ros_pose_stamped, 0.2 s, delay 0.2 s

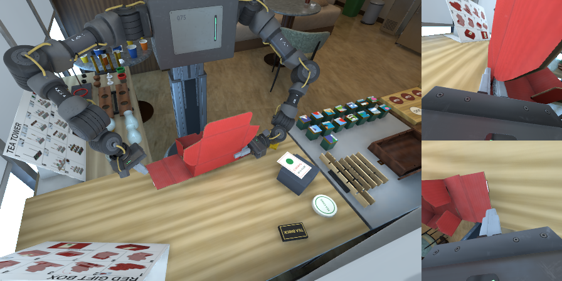R 494 -343 96, 0 36 -93, 24 -91 -35, 0. L 515 35 63, 10 -99 -10, -99 -11 0, 7. Base. Camera 1017 -266 787, -63 23 -74, 34 94 1
right_pose: {position: {x: 0.4943, y: -0.3430, z: 0.0963}, orientation: {x: -0.976, y: -0.120, z: -0.021, w: 0.179}}
right_gripper: {position: 0.0000}
left_pose: {position: {x: 0.5149, y: 0.0352, z: 0.0630}, orientation: {x: 0.550, y: -0.496, z: 0.500, w: 0.449}}
left_gripper: {position: 0.0071}
base: {forward: 0.0000, left: 0.0000, turn_left: 0.000}

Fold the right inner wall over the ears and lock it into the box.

right_pose: {position: {x: 0.5040, y: -0.3573, z: 0.0864}, orientation: {x: -0.989, y: -0.053, z: 0.013, w: 0.139}}
right_gripper: {position: 0.0002}
left_pose: {position: {x: 0.5150, y: 0.0351, z: 0.0634}, orientation: {x: 0.548, y: -0.496, z: 0.503, w: 0.448}}
left_gripper: {position: 0.0000}
base: {forward: 0.0001, left: 0.0000, turn_left: 0.000}
